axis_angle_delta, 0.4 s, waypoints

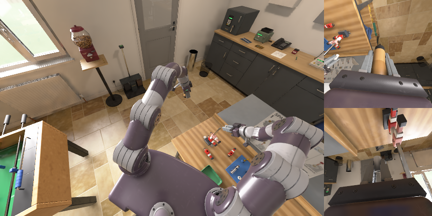R 556 -219 205, 35 55 -76, -83 55 2, 18. L 633 123 327, 21 -28 -94, 81 59 0, 31. Base. Camera 12 32 959, 53 27 -80, 44 -90 0

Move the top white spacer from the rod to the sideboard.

right position: -2.0 -3.7 -11.8; rotation: -0.55 -0.52 -0.65 0.6; gripper: 0.0
left position: 0.0 0.0 0.0; gripper: 2.1
base: 0.0 0.0 0.0
